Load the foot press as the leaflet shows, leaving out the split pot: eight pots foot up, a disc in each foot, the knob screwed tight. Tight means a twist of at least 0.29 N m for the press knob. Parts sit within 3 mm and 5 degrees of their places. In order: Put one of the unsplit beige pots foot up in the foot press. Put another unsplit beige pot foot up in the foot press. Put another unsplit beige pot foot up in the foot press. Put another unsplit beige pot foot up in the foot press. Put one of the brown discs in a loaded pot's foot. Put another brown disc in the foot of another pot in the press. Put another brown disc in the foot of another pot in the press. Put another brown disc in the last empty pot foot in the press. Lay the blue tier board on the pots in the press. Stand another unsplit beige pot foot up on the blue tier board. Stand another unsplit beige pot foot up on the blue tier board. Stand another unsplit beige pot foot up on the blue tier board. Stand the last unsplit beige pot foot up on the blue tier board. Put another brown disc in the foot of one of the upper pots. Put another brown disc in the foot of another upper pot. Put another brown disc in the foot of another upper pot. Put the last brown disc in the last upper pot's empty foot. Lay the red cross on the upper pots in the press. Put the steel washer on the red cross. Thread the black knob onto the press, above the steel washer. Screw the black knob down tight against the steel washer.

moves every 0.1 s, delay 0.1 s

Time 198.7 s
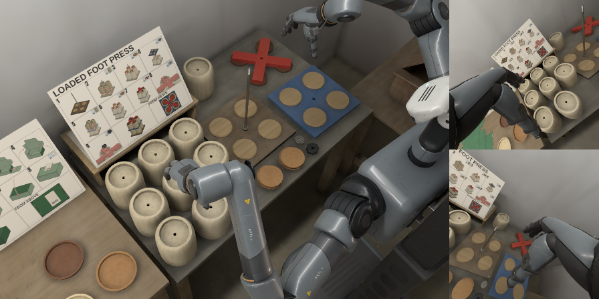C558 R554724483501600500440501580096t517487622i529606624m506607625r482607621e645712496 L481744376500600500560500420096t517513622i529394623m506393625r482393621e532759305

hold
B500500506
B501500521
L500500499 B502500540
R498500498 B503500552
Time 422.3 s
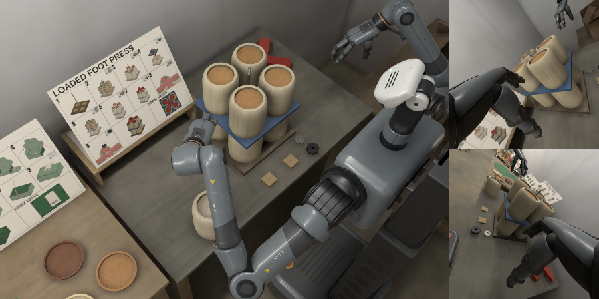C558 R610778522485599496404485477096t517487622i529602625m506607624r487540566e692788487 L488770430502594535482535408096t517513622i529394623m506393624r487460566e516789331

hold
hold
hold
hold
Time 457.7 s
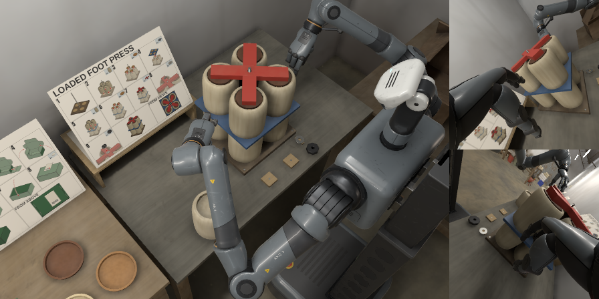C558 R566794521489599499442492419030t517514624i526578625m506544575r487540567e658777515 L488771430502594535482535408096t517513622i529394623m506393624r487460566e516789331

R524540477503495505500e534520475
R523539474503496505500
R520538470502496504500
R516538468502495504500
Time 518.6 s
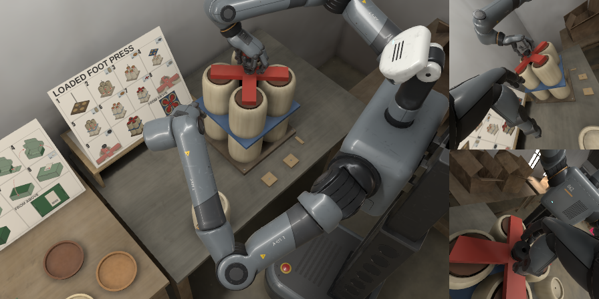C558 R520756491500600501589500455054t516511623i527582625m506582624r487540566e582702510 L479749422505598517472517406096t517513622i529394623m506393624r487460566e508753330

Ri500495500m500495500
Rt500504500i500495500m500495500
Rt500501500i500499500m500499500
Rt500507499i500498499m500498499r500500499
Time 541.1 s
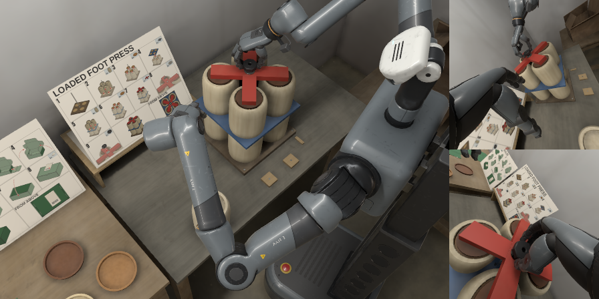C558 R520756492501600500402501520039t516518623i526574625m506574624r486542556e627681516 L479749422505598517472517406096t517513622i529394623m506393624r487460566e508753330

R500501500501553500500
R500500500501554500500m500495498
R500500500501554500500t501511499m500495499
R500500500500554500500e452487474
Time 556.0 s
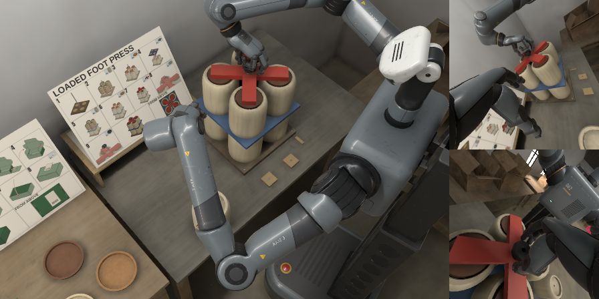C558 R520757491501600499589499454053t517511623i527581624m506582624r487540567e583705511 L479749422505598517472517406096t517513622i529394623m506393624r487460566e508753330

hold
hold
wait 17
Rt500502500i500498500m500498500
Rt500508500i499493500m500493500
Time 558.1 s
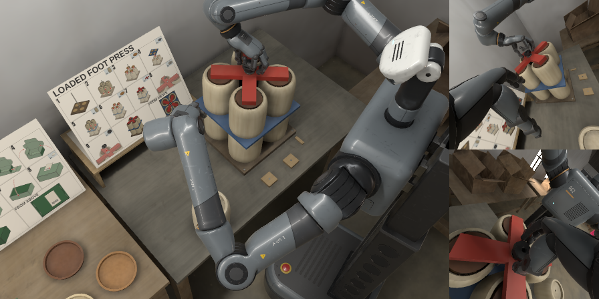C558 R520757491501600500590499457053t517511623i527581624m506582624r487540567e582703510 L479749422505598517472517406096t517513622i529394623m506393624r487460566e508753330

Rt500512500i499488500m500488500
Rt500512500i499488500m500488500
Rt500502500i500501500m500500499
Rt501515497i500495499m500496498r500500498
Rt503529492i499489497m500490495r500500497
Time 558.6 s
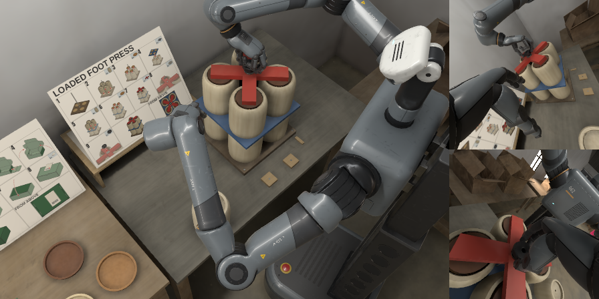C558 R520757491501600500590499457040t517517624i526574625m506573625r487540567e582703510 L479749422505598517472517406096t517513622i529394623m506393624r487460566e508753330

Rt503534489i499485496m500486495
Rt503532490i499484496m500486495r500500497
R501500499501506500500t504534489i498481496m500483495r500500497
R501500499501515501500t504534489r500500497
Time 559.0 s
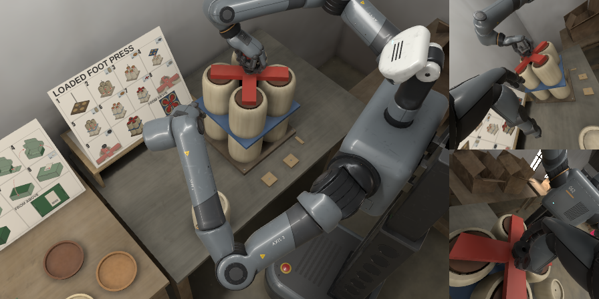C558 R520757491501600500590499457037t516520623i526574624m506573624r487540563e582703510 L479749422505598517472517406096t517513622i529394623m506393624r487460566e508753330

R501500499500530501500r500500497e514495509
R501500499500544501500
R500500499500550500500r500501497
R500500499499552500500e537493518
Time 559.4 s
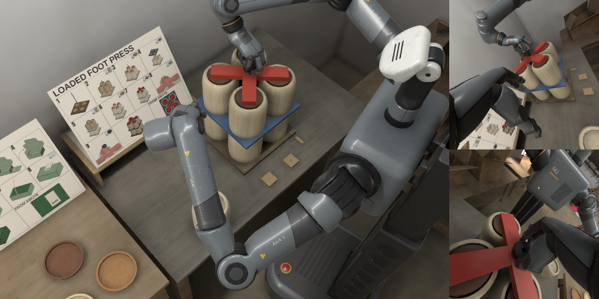C558 R520757491500600501565501424037t516520624i526573625m506572624r487540559e588702514 L479749422505598517472517406096t517513622i529394623m506393624r487460566e508753330

R500500500500552501500
R500500499500552501500r500501499e546487513
R500500500500552501500
R499500500500552501500e545483504
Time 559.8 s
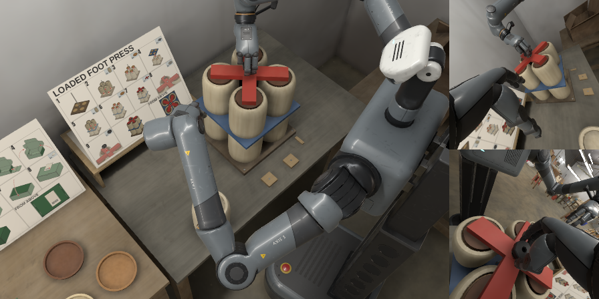C558 R520757491501600501493501400037t516519624i526573625m506572624r487541557e605698521 L479749422505598517472517406096t517513622i529394623m506393624r487460566e508753330

R499500500500550501500
R499500500500548501500
R499500500500544500500e526479492
R499500500500539500500e517474487
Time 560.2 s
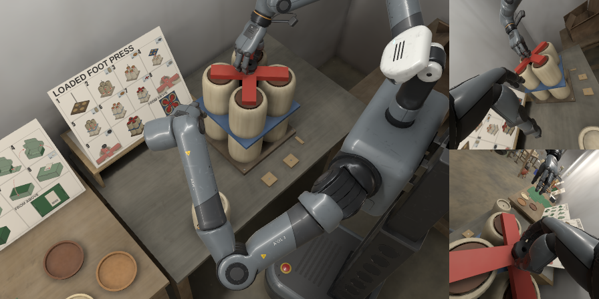C558 R520757491501600501427501432037t516519624i526573625m506572624r487542557e622691521 L479749422505598517472517406096t517513622i529394623m506393624r487460566e508753330

R499500500501536501500
R499500500501535501500t506535488r500501499
R499500500500535500500
R499500500500535500500e499503502
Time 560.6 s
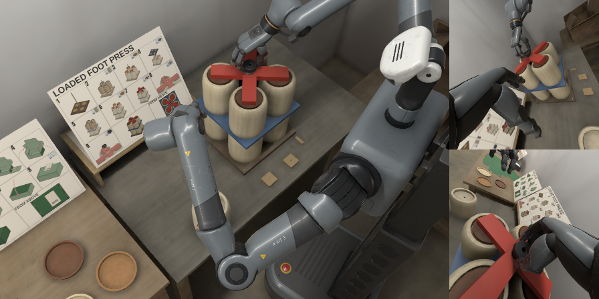C558 R520757492500600501402501480037t515519624i526573625m506572624r487542557e628682517 L479749422505598517472517406096t517513622i529394623m506393624r487460566e508753330

R499500501500539500500e493511507
R500500501500546500500
R499500501501551500500
R499500501501553500500
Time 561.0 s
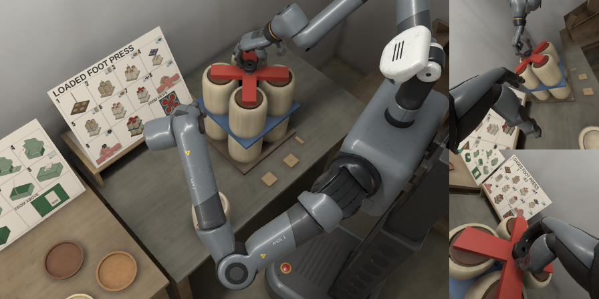C558 R520757492500600500407500537036t515520623i526573625m506572624r486543556e625683517 L479749422505599516472517406096t517513622i529394623m506393624r487460566e508753330

R500500501500550500500e457485482
R500500502500545500500t509535488 L500500501
R501500502501538499500
R501500502500532499500
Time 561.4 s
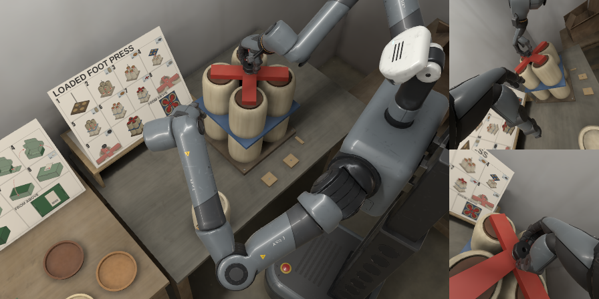C558 R520757491499600500454499589036t512519623i526572625m506573624r486543556e608678511 L479749421505598517472517406096t517513622i529394623m506393624r487460566e508753330

R501500502500527500500t512536489
R502500502500522500500e483497489
R502500502500516499500
R501500502500512499500t514536488m500485495
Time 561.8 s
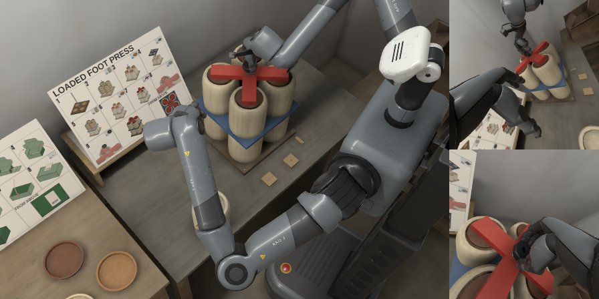C558 R520757492499600501491499600036t512519623i526572625m506572624r486543556e599676506 L479749422505598517472517406096t517513622i529394623m506393624r487460566e508753330

R501500501500508499500
R501500501499505500500
Rt515535488
hold
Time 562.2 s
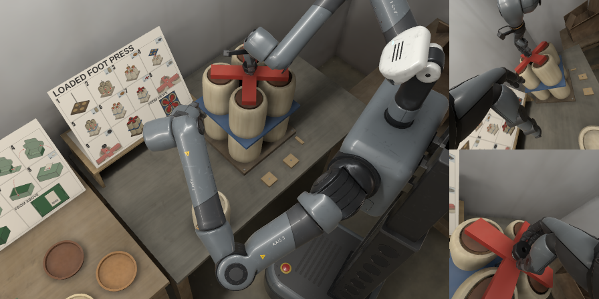C558 R520757492500600501501499600036t512519623i526572625m506572624r486543556e597676505 L479749422505598517472517406096t517513622i529394623m506393624r487460566e508753330

R500500501 L500500500
Rt516536488i498483495
hold
hold
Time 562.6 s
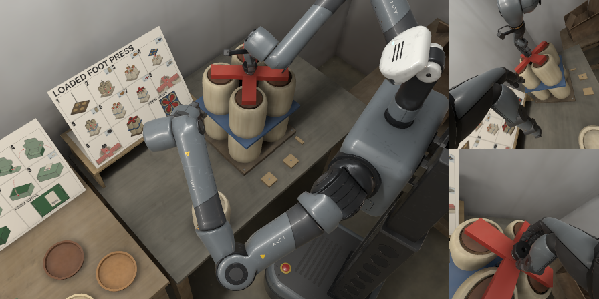C558 R520757492500600501501499600036t512519623i526572625m506572624r486543556e597676505 L479749422505598517472517406096t517513622i529394623m506393624r487460566e508753330

hold
Rt517536488
hold
hold
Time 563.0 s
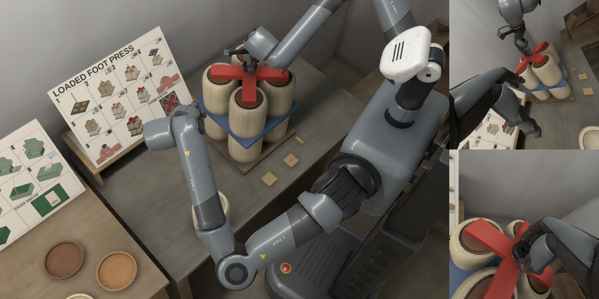C558 R520757492500600501501499600036t514519623i526572624m506571624r486543556e597676505 L479749422505598517472517406096t517513622i529394623m506393624r487460566e508753330

hold
hold
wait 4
Rt516537487i498482495
hold
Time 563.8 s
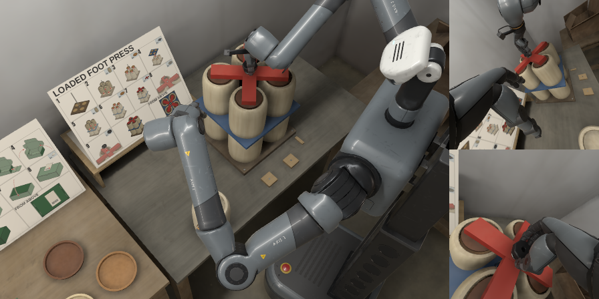C558 R520757492500600501501499600036t515519623i526572624m506571624r486543556e597676505 L479749422505598517472517406096t517513622i529394623m506393624r487460566e508753330

hold
hold
hold
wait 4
Rt516537487i498482495m499487496
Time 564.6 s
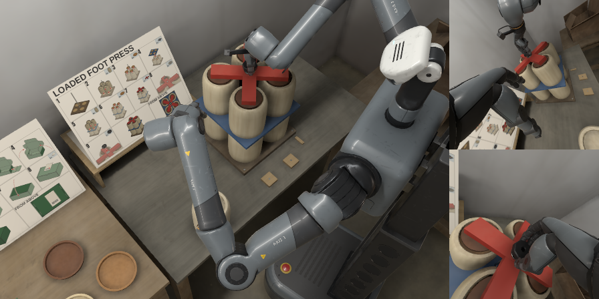C558 R520757492500600501501499600036t516519623i526572624m506571624r486543556e597676505 L479749422505598517472517406096t517513622i529394623m506393624r487460566e508753330

hold
hold
hold
hold
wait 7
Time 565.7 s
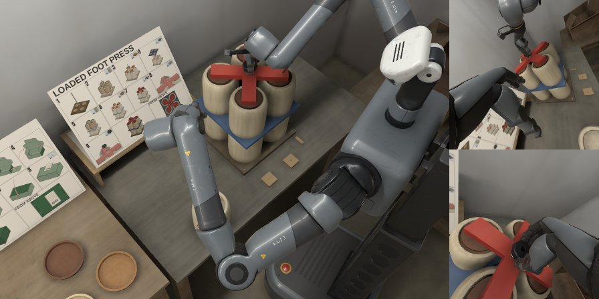C558 R521757492500600501501499600036t517519624i526572625m506571624r486543556e597676505 L479749422505598517472517406096t517513622i529394623m506393624r487460566e508753330

hold
hold
hold
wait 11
R498500501500502500500
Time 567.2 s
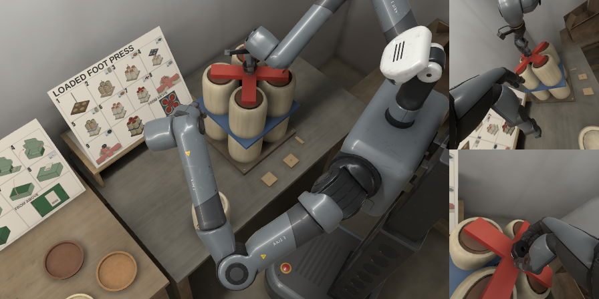C558 R521757492500600501501499600036t517519624i526573625m506570624r486543556e597676505 L479749422505598517472517406096t517513622i529394623m506393624r487460566e508753330

hold
hold
hold
hold
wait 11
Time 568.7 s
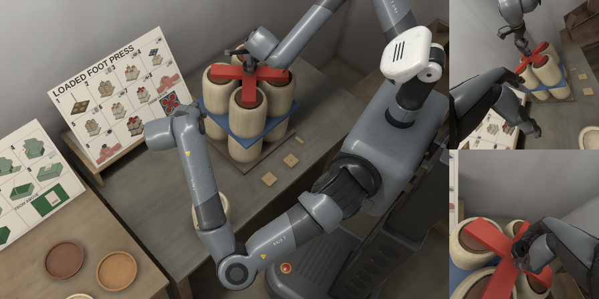C558 R521757492500600501501499600036t518519624i526573625m506570624r486543556e597676505 L479749422505598517472517406096t517513622i529394623m506393624r487460566e508753330

R498500501500505500500t513537487m499489496
R498500501500508500500
R498500501500509500500
R498500501500508500500
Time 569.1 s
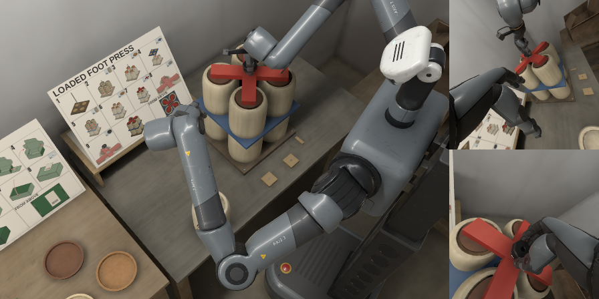C558 R521757492501600501506499600036t517519624i526573625m506570624r486543556e596676504 L479749422505598517472517406096t517513622i529394623m506393624r487460566e508753330

R498500501500506500500
R498500501500505501500
hold
hold
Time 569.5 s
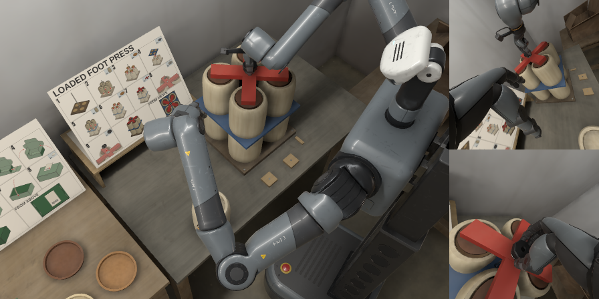C558 R521757492500600501511499599036t516519623i526573625m506571624r486543556e595676503 L479749422505598517472517406096t517513622i529394623m506393624r487460566e508753330

hold
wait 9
Rt511526493i499487497m499492498
Rt503508499i500496499m500497499
Rt500499500i500501500m500501500
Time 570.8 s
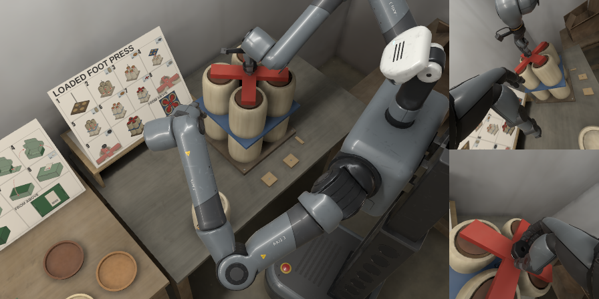C558 R521757492500600501511499599036t516519623i526573625m506571624r486543556e595676503 L479749422505598517472517406096t517513622i529394623m506393624r487460566e508753330

Rt501499500i500501500m500501500
Rt502499500i500502500m500502500
Rt502499500i500503500m500503500
Rt502495500i501506500m500507500r500499502
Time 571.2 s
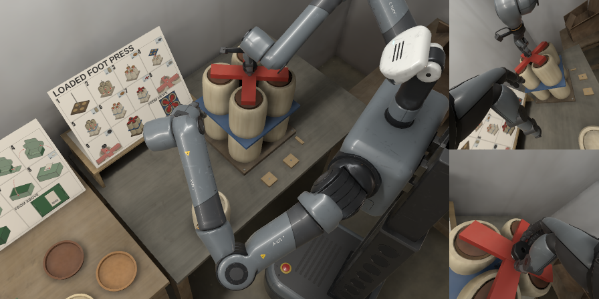C558 R520757492500600501513499599041t515515624i526574625m506572625r486543556e595676503 L479749422505598517472517406096t517513622i529394623m506393624r487460566e508753330

Rt502491499i501511500m500511500r500498506
R500500500t501489500i501512500m500512500r500498508
Rt500494500i501507500r500498506
Rt500498500i500502500r500500505
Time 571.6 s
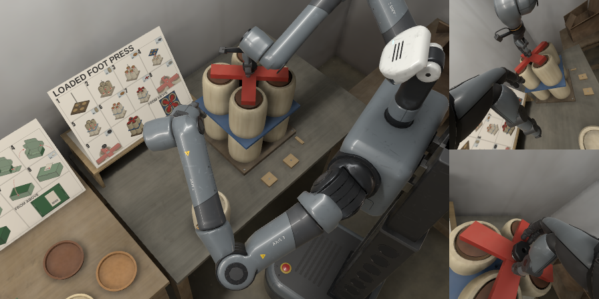C558 R520757492500600501513499599060t517507623i527585625m506583625r487541561e594676503 L479749422505598517472517406096t517513622i529394623m506393624r487460566e508753330

Rt500501500r500500503
Rt500498500i500503500m500503500
R500499500500497500500t500492500i501508500m500509500
R500497500500494500500t500487500i501513500m500514500
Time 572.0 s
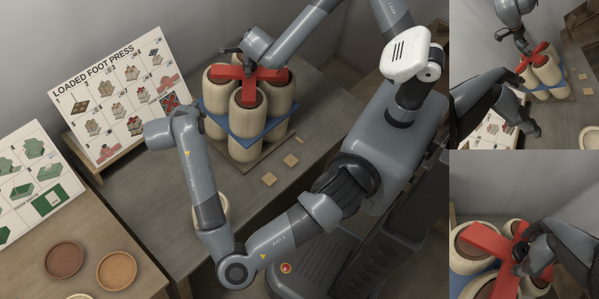C558 R520757492500600501513499599066t517505623i527588625m506588625r487540566e594676503 L479749422505598517472517406096t517513622i529394623m506393624r487460566e508753330

R501496500500491500500t500484499i501512500m500516500
R501495500500489500500m500511500
R500495500500489500500i501505499
R500495500500489500500
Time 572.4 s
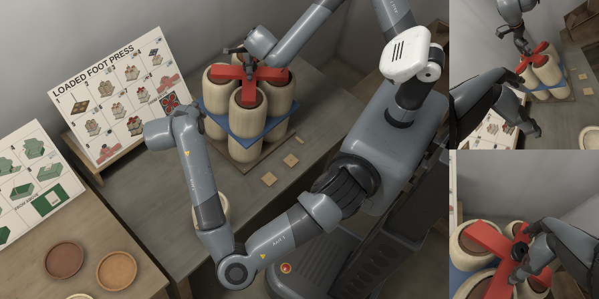C558 R520755492500600501501499600096t517489622i529603625m506605625r487540566e597676505 L479749422505598517472517406096t517513622i529394623m506393624r487460566e508753330

R500494500500488500500e511496503
R500494500500488500500
R500494500500489500500
R501495500500489500500
